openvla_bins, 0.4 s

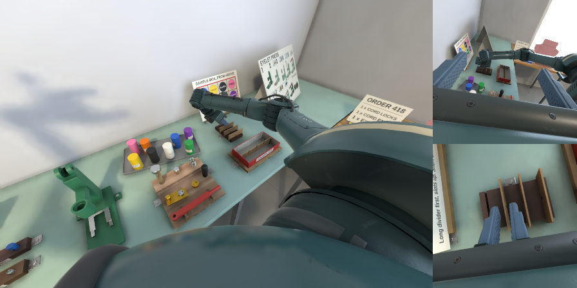R 36 -110 744, 49 31 81, 59 56 -57, 16. L -399 -122 174, 82 -35 45, 58 53 -63, 110. Base. Head -36 45. Camera 516, 0 -71 -70

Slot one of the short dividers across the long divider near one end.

127 130 130 128 128 128 37 128 128 128 128 128 128 255 128 128 128 128 128
